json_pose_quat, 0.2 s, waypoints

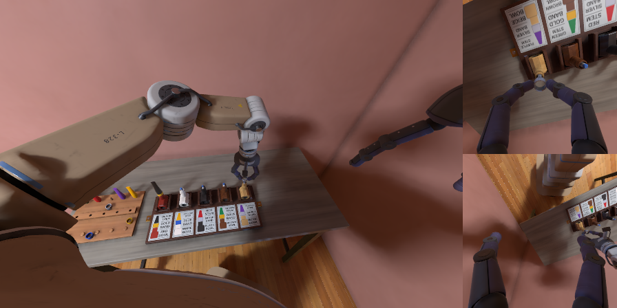R 345 -195 448, 0 0 -100, 0 100 0, 126, tips 0 -74 146, 0 74 147. L 467 105 133, 0 0 -100, -22 97 0, 18, tips 0 18 146, 0 -17 146. Base. Head 20 45. Camera 93 27 651, 66 24 -71, 34 -94 0
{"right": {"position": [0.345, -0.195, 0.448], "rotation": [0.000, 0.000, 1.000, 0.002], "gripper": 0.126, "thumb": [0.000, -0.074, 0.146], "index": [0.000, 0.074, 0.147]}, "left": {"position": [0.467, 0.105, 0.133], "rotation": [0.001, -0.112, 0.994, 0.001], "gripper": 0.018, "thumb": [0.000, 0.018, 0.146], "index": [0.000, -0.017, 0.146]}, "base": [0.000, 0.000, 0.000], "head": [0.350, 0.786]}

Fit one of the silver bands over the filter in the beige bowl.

{"left": {"position": [0.466, 0.104, 0.127], "gripper": 0.003, "thumb": [0.000, 0.014, 0.145], "index": [0.000, -0.011, 0.144]}}
